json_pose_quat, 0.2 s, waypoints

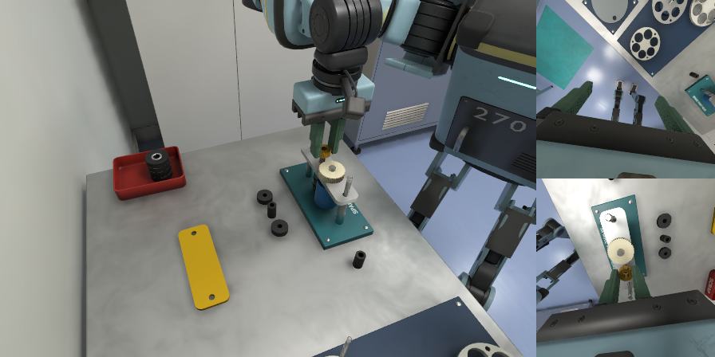R 427 -261 117, 0 0 -100, 86 -50 0, 22. L 483 130 216, 0 0 -100, 0 -100 0, 110. Base. Camera 837 -53 491, -55 -44 -71, -63 77 1
{"right": {"position": [0.427, -0.261, 0.117], "rotation": [0.001, -0.867, -0.499, -0.001], "gripper": 0.022}, "left": {"position": [0.483, 0.130, 0.216], "rotation": [0.000, -1.000, 0.000, 0.000], "gripper": 0.110}, "base": [0.000, 0.000, 0.000]}

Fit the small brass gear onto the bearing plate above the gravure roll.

{"right": {"position": [0.427, -0.261, 0.111], "rotation": [0.003, -0.867, -0.498, -0.001], "gripper": 0.000}, "base": [0.000, 0.000, 0.001]}
